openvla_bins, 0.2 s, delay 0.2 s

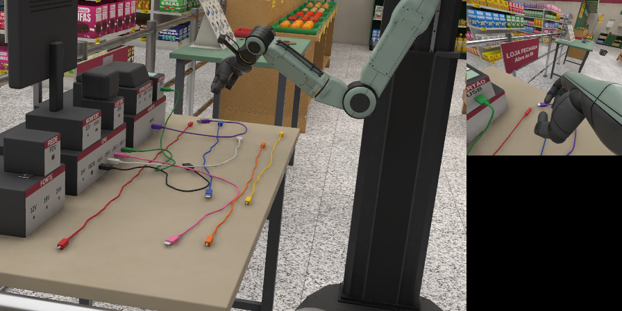R -66 -202 2250, -54 81 25, -3 -32 95, 11, tips 22 35 129, 23 78 130, 8 52 89, -14 48 79. Base. Camera 574, 7 -96 -28

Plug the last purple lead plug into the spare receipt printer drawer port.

128 128 128 128 128 128 26 128 128 128 128 128 128 128 128 128 128 128 128 121 128 128
